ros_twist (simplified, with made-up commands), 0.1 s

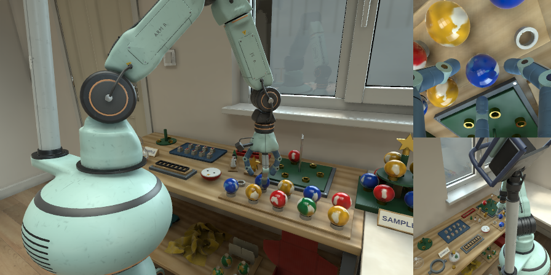R 304 -268 71, -1 0 -100, 89 45 -1, 63, tips 0 -40 146, 34 20 146, -34 20 146. Base. Camera -394 -516 450, 79 52 -32, 54 -84 -4

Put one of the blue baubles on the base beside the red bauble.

twist: {linear: {x: 0.002, y: 0.000, z: -0.059}, angular: {x: 0.01, y: -0.08, z: 0.00}}
gripper: {position: 0.056}
thumb: {thumb_x: 0.000, thumb_y: 0.026, thumb_z: 0.001}
index: {index_x: -0.023, index_y: -0.007, index_z: 0.001}
middle: {middle_x: 0.021, middle_y: -0.011, middle_z: 0.001}
cmd_vel: {linear: {x: 0.000, y: 0.000}, angular: {z: 0.00}}
